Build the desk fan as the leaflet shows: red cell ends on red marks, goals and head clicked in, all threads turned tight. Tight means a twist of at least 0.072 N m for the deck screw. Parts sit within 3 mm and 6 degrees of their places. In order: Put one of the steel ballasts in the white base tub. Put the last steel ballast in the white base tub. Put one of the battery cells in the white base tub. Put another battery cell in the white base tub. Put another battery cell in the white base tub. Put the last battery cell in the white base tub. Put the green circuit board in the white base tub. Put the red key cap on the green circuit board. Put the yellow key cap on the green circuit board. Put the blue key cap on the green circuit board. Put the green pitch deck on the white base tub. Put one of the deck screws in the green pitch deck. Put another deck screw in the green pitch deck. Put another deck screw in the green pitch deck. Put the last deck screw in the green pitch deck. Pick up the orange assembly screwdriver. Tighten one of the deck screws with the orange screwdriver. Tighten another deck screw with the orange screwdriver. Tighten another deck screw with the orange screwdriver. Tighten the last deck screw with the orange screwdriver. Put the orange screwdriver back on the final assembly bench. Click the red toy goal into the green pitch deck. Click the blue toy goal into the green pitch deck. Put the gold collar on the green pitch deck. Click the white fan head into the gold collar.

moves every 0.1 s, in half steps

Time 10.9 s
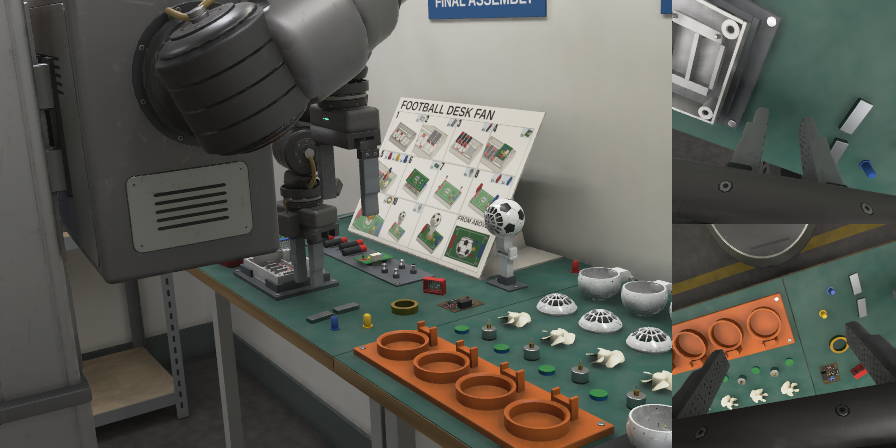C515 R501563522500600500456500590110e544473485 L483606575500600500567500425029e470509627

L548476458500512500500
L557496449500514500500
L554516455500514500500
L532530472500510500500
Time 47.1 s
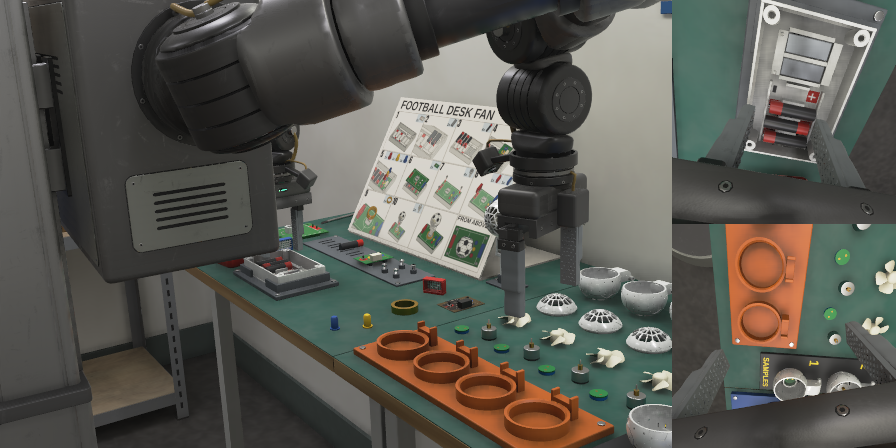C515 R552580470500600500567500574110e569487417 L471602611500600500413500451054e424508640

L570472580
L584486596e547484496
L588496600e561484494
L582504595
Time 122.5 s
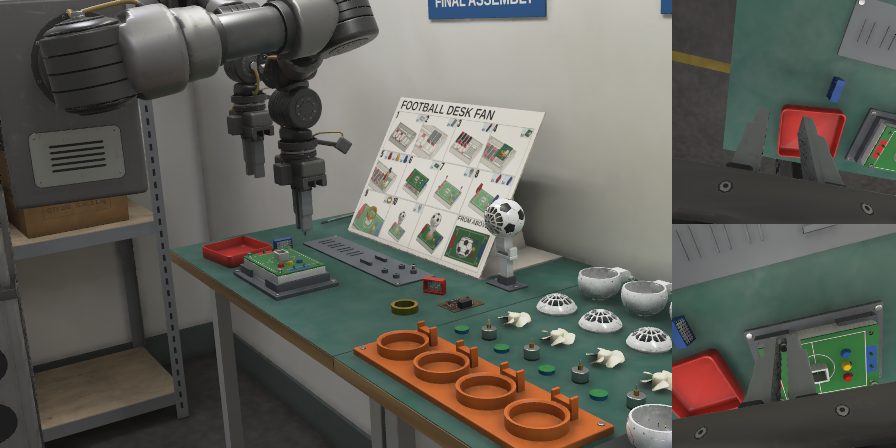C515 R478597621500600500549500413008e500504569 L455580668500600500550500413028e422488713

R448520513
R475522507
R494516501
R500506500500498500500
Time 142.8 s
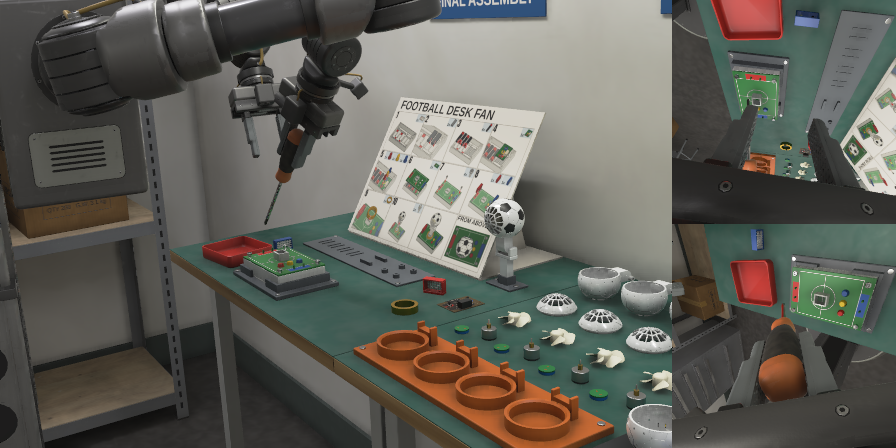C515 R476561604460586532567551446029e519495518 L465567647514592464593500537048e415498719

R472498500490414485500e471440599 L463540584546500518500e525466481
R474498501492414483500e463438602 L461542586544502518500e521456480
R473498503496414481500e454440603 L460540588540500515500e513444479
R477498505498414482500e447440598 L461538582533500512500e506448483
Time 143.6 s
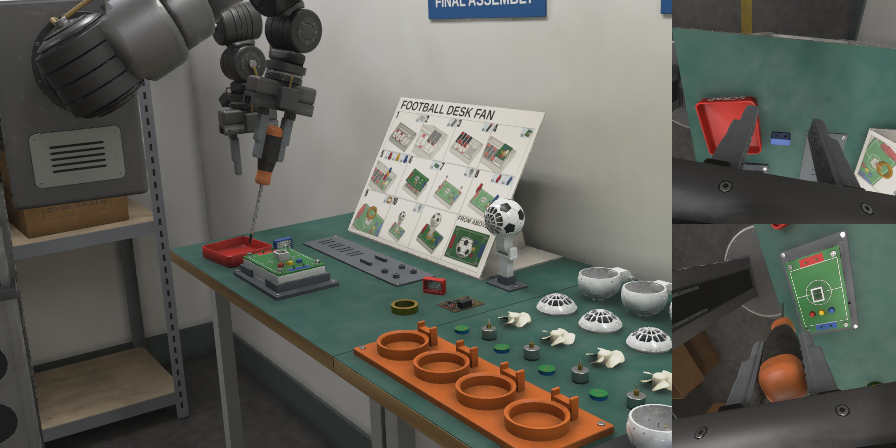C515 R467561606476596486583528548029e499471555 L453580675500600500593500537048e416487716

R481498510510414485500
R480498512514414488500
R482498512515414490500
R480498514517414492500 L500500498
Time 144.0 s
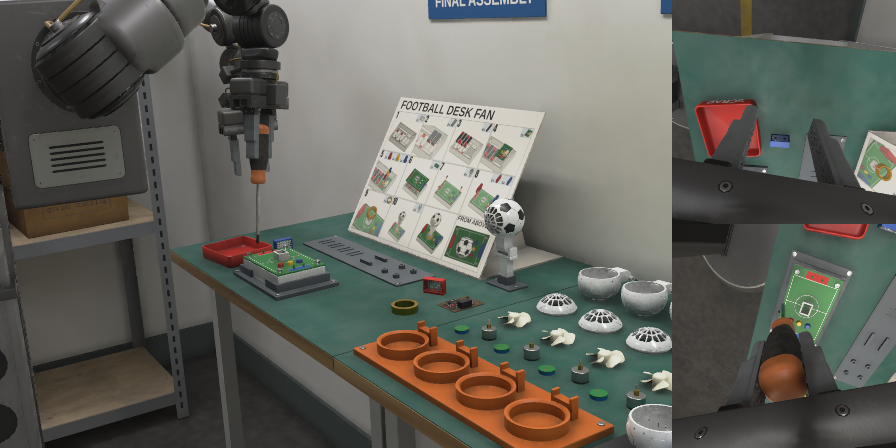C515 R463561608494599486543516589029e488463564 L453580675500600500593500537048e415488716

R478500517517414494500
R475500519516414498500
R476500517516418500500
R476504517516430502500
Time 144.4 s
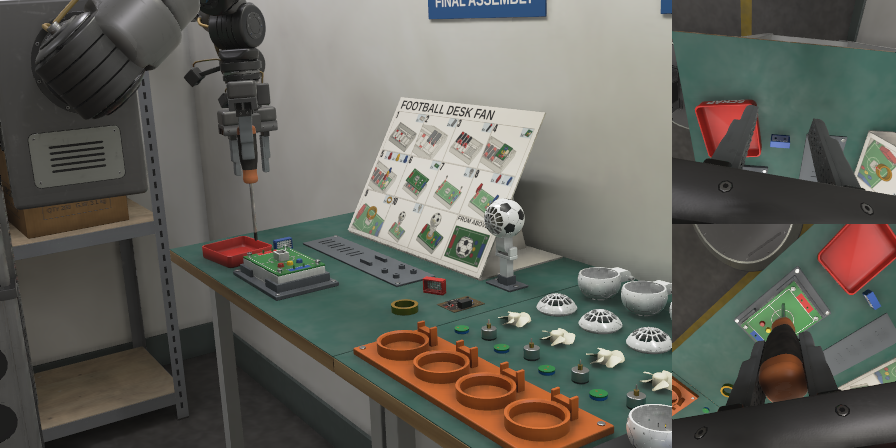C515 R459561612501600496486504599029e482459566 L453580675500600500593500537048e415488716

R474512517512446504500
R478520511506468503500
R489526507502486500500
R498522502
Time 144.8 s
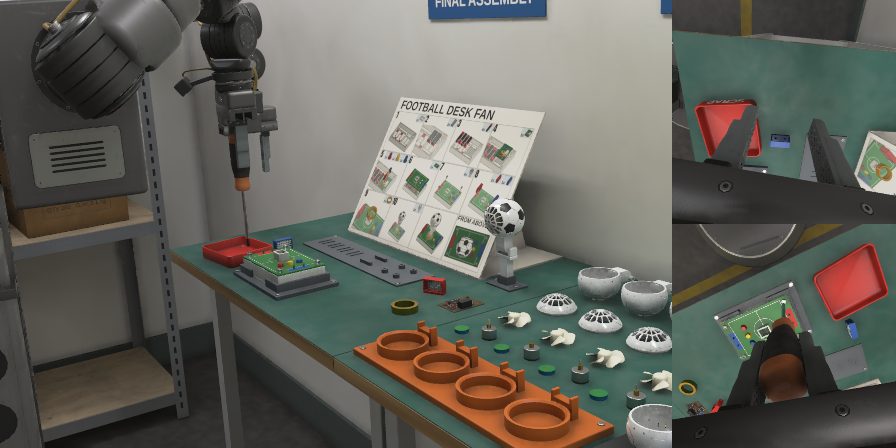C515 R455565614500600500466500594029e482460568 L453580675500600500593500537048e415488716

hold
hold
hold
hold
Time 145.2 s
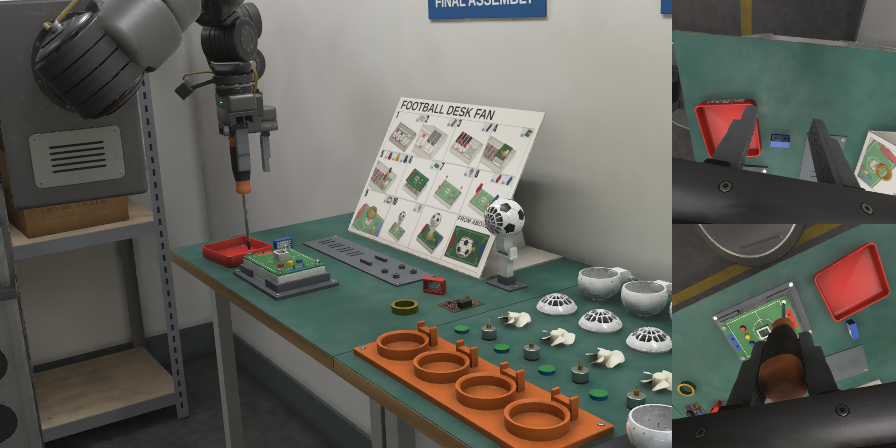C515 R455566614500600500467500594029e482461568 L453580675500600500593500537048e415488716

R498504500
R500508502500502500500
R500512500502500500500e499504504
R500514498502508500500e502506502
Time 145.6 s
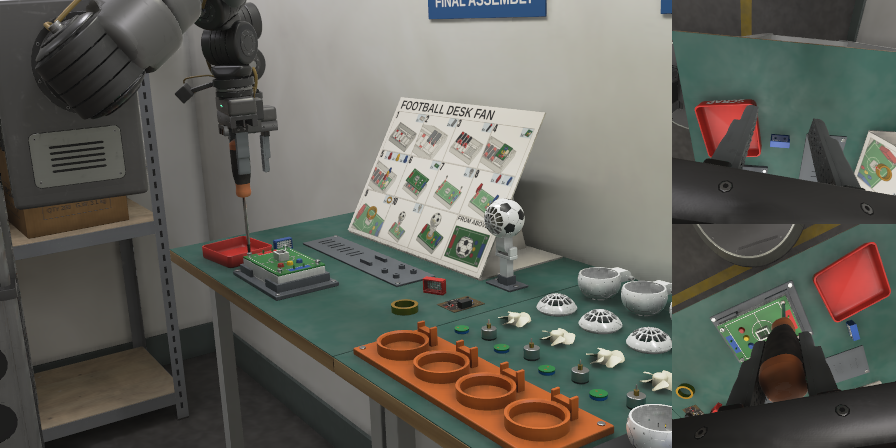C515 R455568614500600501467499594029e482462569 L453580675500600500593500537048e415488716

R500510498502548500500e508510501
R500504498502592500500e514516500
R500504500500620502500
R502504500500626502500
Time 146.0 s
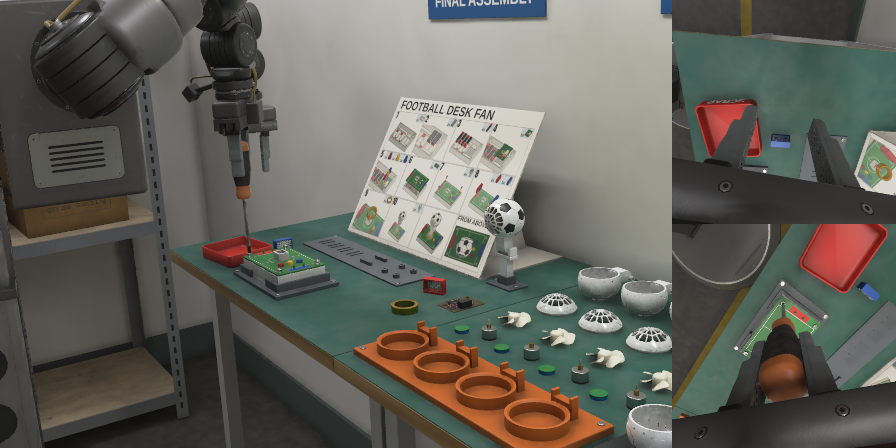C515 R455568614501600501529499596029e484464569 L453580675500600500593500537048e415488716

R500504500500628502500
R500504498502628500500e514520500
R500504500502628500500
R500504500502628500500
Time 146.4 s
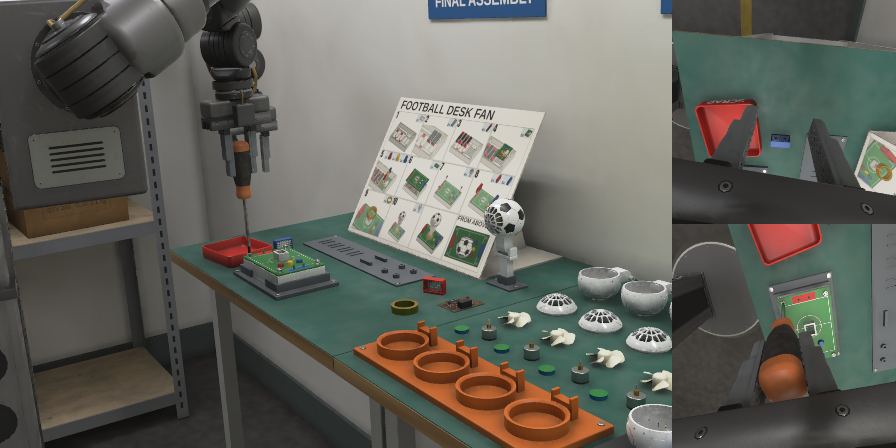C515 R455568614501600500592499540029e487468569 L453580675500600500593500537048e415488716

R500504500500628500500
R502504500502628502500
R502504500502628502500e512520502
R500504500502628500500
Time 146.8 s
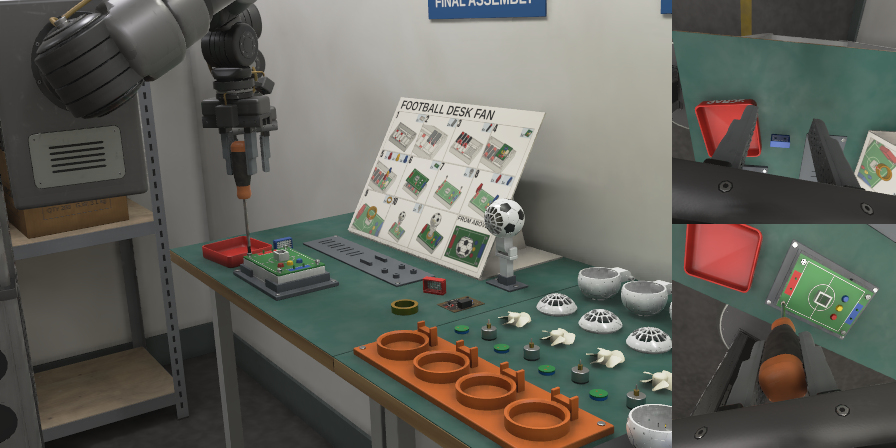C515 R455568614500600500589500454029e489472569 L453580675500600500593500537048e415488716

R500504500500628500500
R500504500500626500500
R502504500500628500500
R502504500500628500500
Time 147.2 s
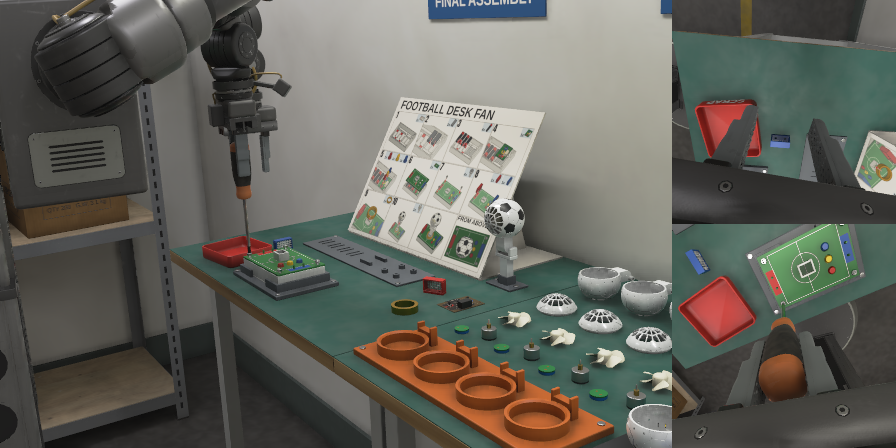C515 R455568614500600499522499402029e491477570 L453580675500600500593500537048e415488716

R502504500500628500500e500502500
R502504500500628500500e496492499
R500504500500626500500
R500504500500628500500e504508501
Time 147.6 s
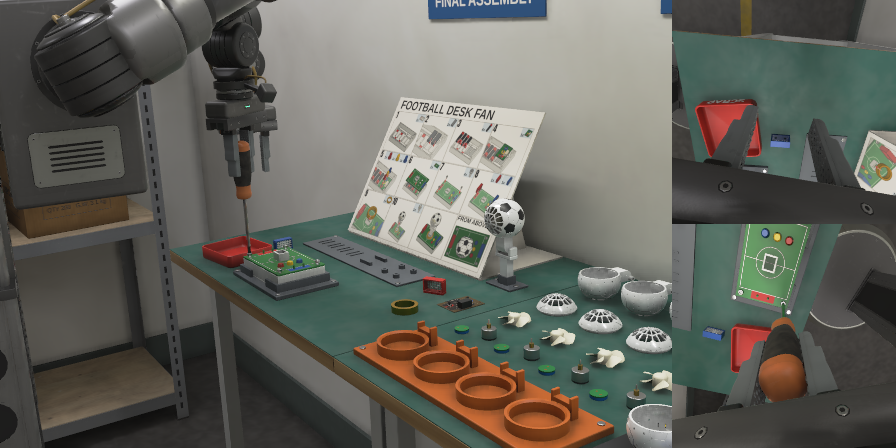C515 R455568614500600500439500421029e492477570 L453580675500600500593500537048e415488716

R500504498500628500500e498496500
R502504498500628500500
R500504498500626500500e506512499
R500502500500620500500
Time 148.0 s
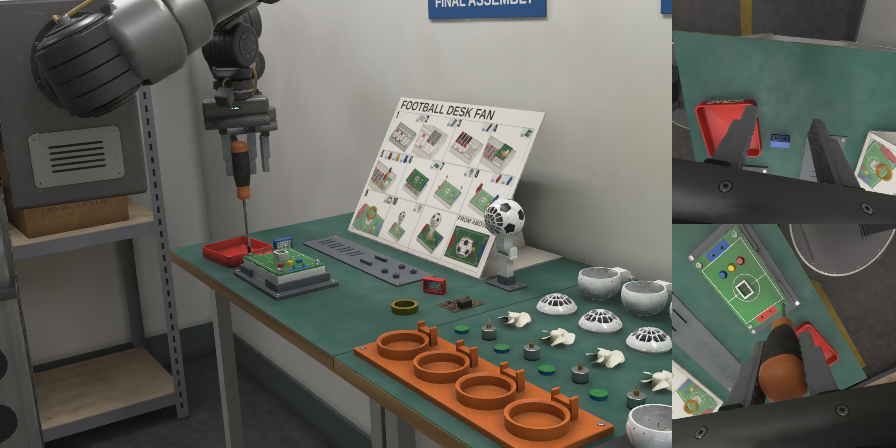C515 R455568614500600501400500496029e492478569 L453580675500600500593500537048e415488716

R502496500500580500500
R502488500500526502500
R500488498500458500500
R498492498500408500500e490478499
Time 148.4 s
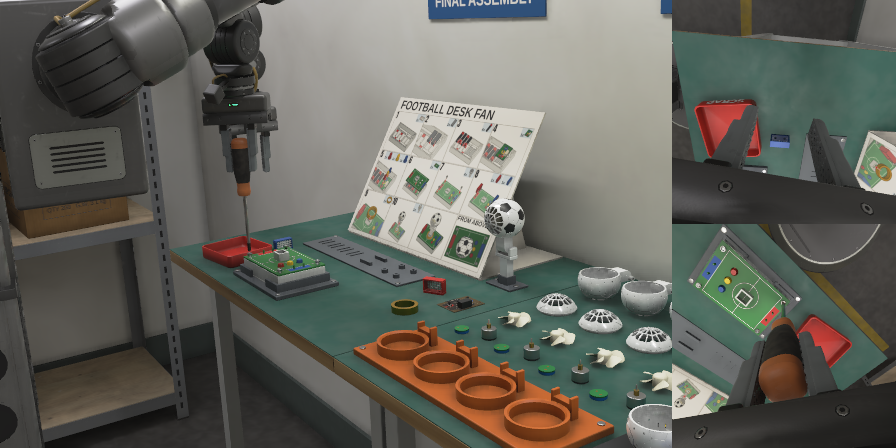C515 R455567614499600500400499499029e493478569 L453580675500600500593500537048e415488716

R498498498500382498500e488476500
R500498500500376500500
R500500500500374500500
R502500500500374500500
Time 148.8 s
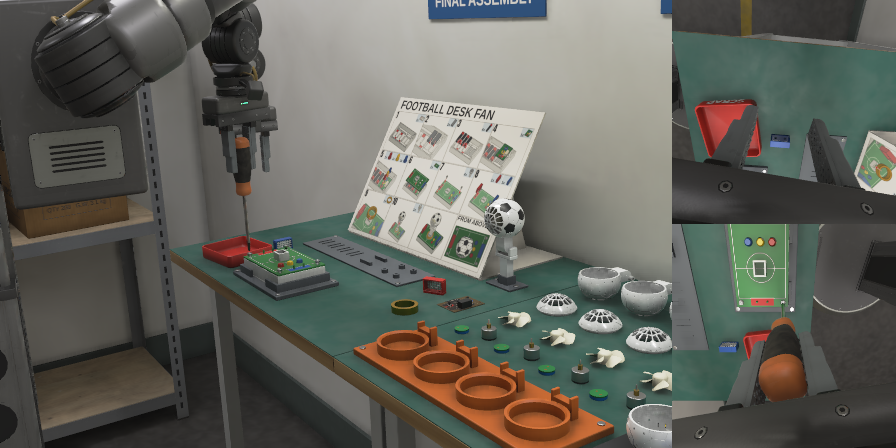C515 R455567614499600500435499424029e491474569 L453580675500600500593500537048e415488716

R500500498500374498500
R500498500500376498500
R500498500500376498500
R500498500500374500500
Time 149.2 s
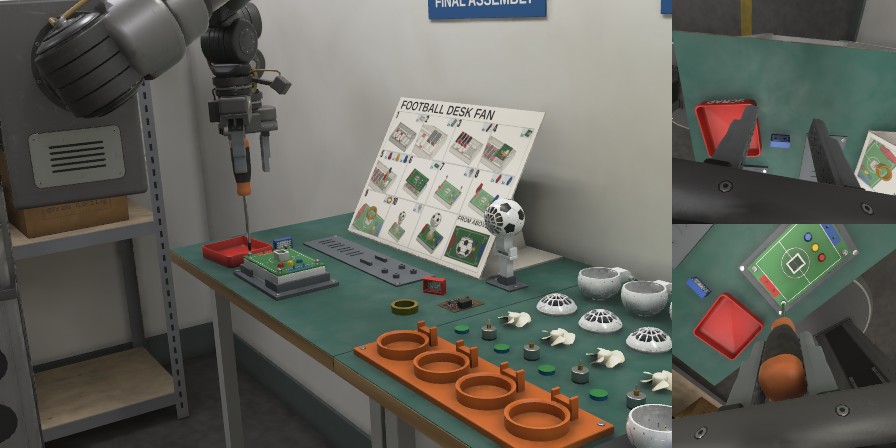C515 R455567614501600500516500401029e489471569 L453580675500600500593500537048e415488716

R500500500500374500500
R500500500500376500500
R500500500500374500500e482476500
R500498500500376500500
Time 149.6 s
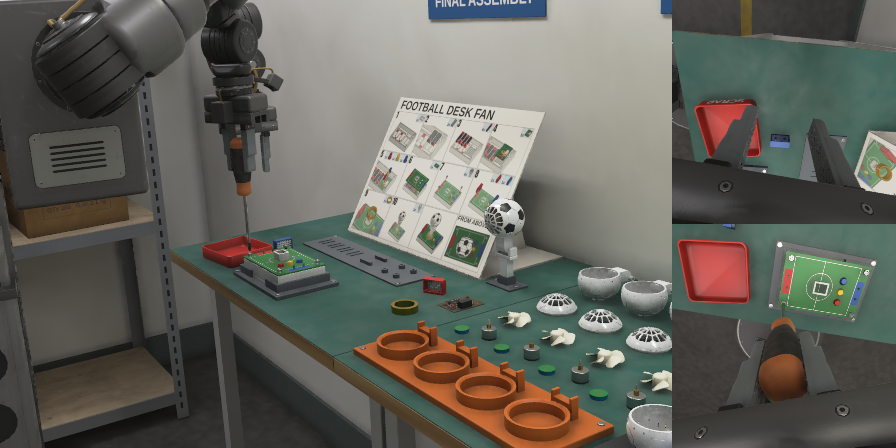C515 R455567614501600500586500449029e486467569 L453580675500600500593500537048e415488716

R500498500500374500500
R500498500500376500500
R500500498500376500500
R500500498500376498500e482478500
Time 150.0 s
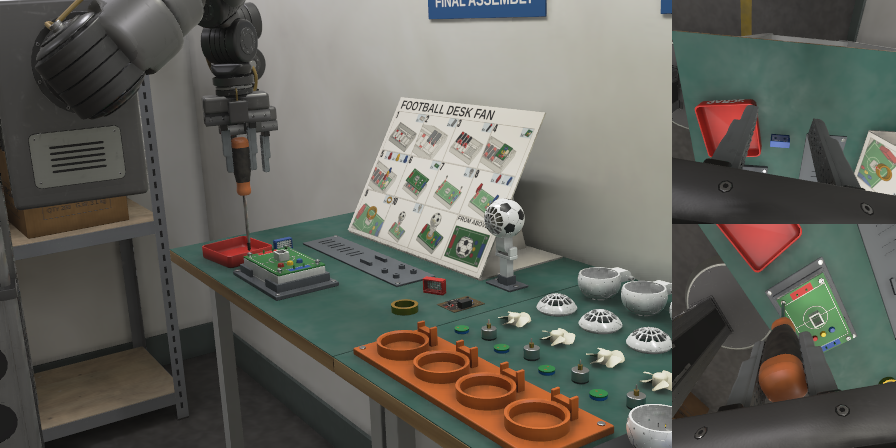C515 R455567614500600500595499532029e484464569 L453580675500600500593500537048e415488716

R500500500500374500500
R498498500500374500500
R498498500500374500500
R500500498500382500500e482482500
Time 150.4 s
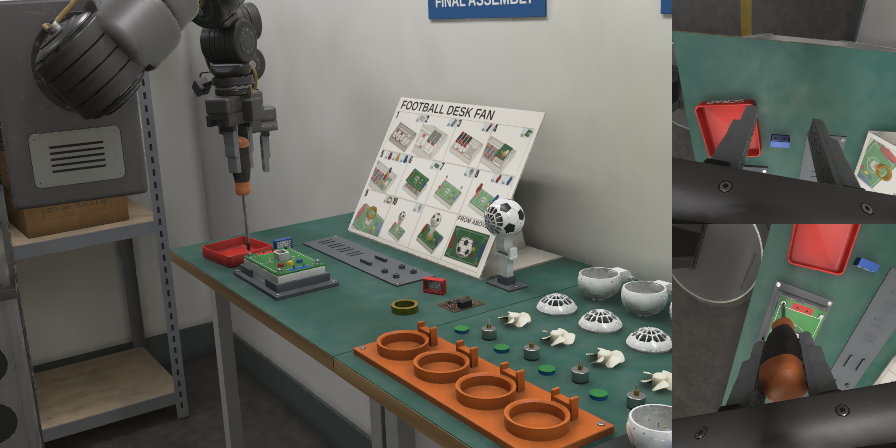C515 R455566614500600501536499593029e480460568 L453580675500600500593500537048e415488716

R500508500500424500500
R500516500500468500500
hold
R500506500
